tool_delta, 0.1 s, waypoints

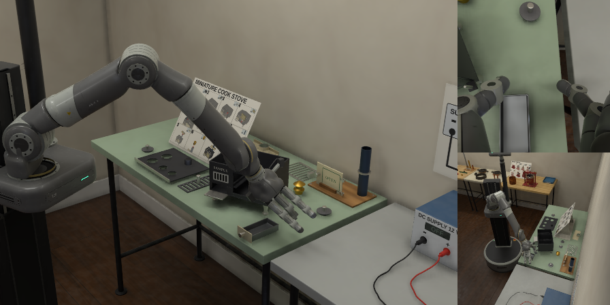R 175 983 1742, 51 82 26, 55 -7 -83, 74, tips 0 -50 176, 30 122 159, 0 47 178, -30 123 159. Base. Camera 1057, 0 41 91, 100 0 0

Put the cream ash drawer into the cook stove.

R479480486500500500499t500499500i500502498m500500500r500502498 B500500499
